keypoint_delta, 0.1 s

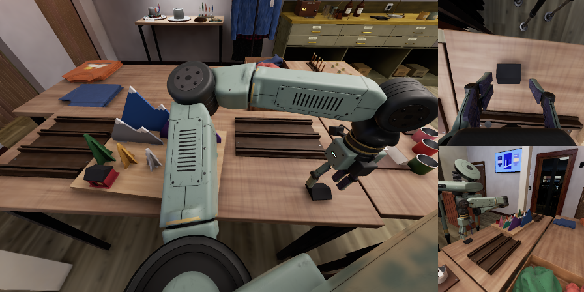R 297 392 231, -1 100 0, -100 -1 -5, 71. Base. Camera 1308, 0 73 68, 100 0 0

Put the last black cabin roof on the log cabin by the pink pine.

R506510502502499500502501500 B500500500
